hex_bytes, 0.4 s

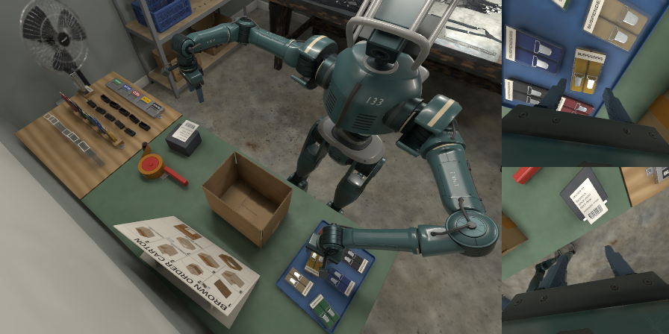R -243 693 780, 0 100 0, -58 0 82, 71. L 214 922 195, 0 100 -1, -86 1 51, 69. Base. Camera 1830, -3 85 52, 100 3 0

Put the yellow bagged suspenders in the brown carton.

8008008008008008005B37F48019278008008005FE800800800
